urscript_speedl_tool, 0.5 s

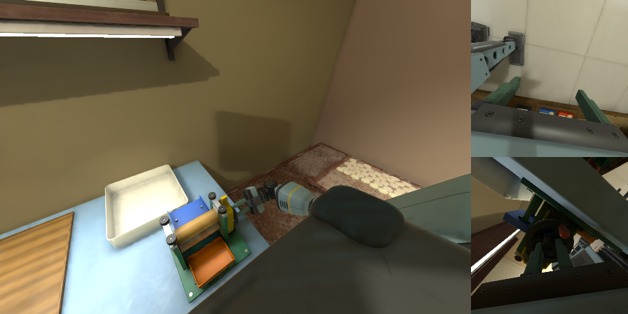R -4 556 384, -82 0 -57, 39 73 -57, 24. L -259 1029 -283, 1 100 -1, -83 0 -55, 110. Base. Camera 1447, 0 59 81, 100 0 0

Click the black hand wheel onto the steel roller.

speedl(in_tool([0.001, 0.000, 0.013, 0.00, 0.00, 0.00]), a=5) # right
rq_move(254) # right
speedl(in_tool([0.000, 0.000, 0.000, 0.00, 0.00, 0.00]), a=5) # left
rq_move(0) # left
set_base([0.000, 0.000, 0.000])
